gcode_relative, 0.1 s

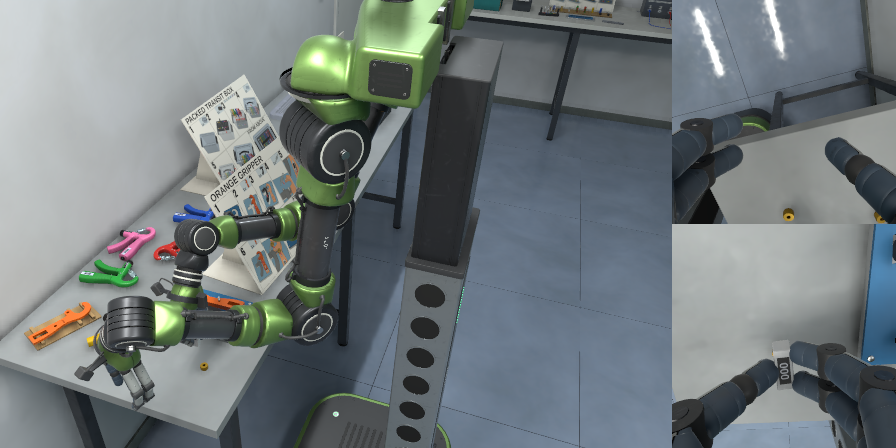R 367 273 88, 0 0 -100, 3 -100 0, 7, tips 0 -12 145, 12 12 147, -12 12 147. L 388 466 125, 0 0 -100, 94 -35 0, 55, tips 0 37 145, 12 -36 147, -12 -35 146. Base. Camera -203 1043 1035, 25 -78 -57, -95 -32 3

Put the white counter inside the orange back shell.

T1 G91 G1 X-0.6 Y-26.4 Z1.2 A0.0 B0.0 C0.0 S0.0
T2 G91 G1 X0.0 Y0.0 Z0.0 A0.0 B0.0 C0.0 S55.9
